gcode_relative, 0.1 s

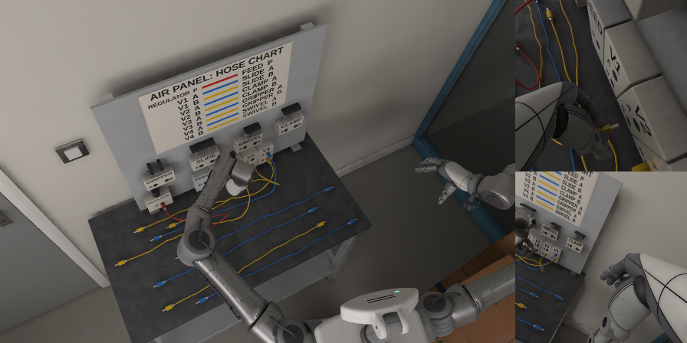R 455 -298 396, 16 24 -96, 94 27 23, 104, tips 9 -10 133, 25 112 135, 6 113 135, -11 113 131. L 750 260 60, 49 -47 -73, 25 -73 64, 0, tips 18 -41 123, 19 -63 123, 7 -48 68, -11 -46 60. Base. Camera -90 383 1598, 49 -11 -87, -17 -98 2

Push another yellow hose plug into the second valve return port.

G4 P0
